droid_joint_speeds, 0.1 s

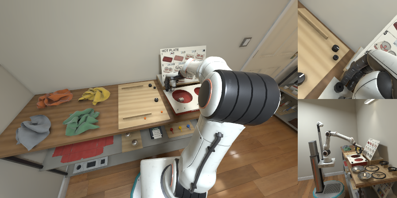R joints 17 9 105 22 44 -67, 649 -80 92, 1 0 -100, 95 30 1, 26, tips 22 43 177, 34 91 178, 9 90 178, -14 57 94, -31 55 84. Torso joints 432. Base. Head -5 45. Camera 23 148 621, 70 -6 -71, -9 -100 0

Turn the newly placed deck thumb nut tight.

[-0.27, -0.16, 0.20, -0.08, -0.19, 0.37, 0.82, 0.000, 0.000, 0.000, 0.000, 0.000, 0.000, 0.000, 0.000, 0.000, 0.000, 0.000, 0.000, 0.000, 0.000, 0.000, 0.000, 0.000, 0.000, 0.00, 0.00, 0.00]
